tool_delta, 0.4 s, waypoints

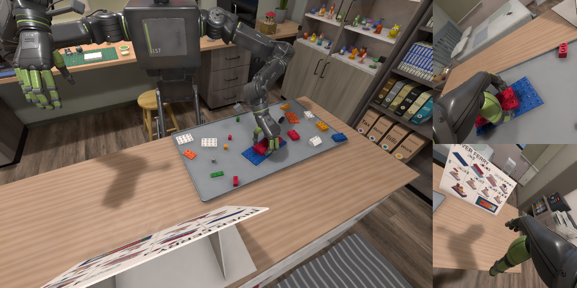R -396 276 461, 0 100 0, 17 0 -99, 96, tips 15 -12 123, 21 106 124, 4 106 125, -13 107 122, -28 104 102. L 188 561 541, -6 100 -4, -65 -1 76, 46, tips 14 -15 124, 24 -76 125, 6 -76 124, -10 -43 56, -22 -42 51. Base. Camera 1390, 1 71 70, 100 -1 0

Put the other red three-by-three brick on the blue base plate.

R499498499 L499502500500500500515t500505500i500491500m500488501r500502506l501502505 B500500500
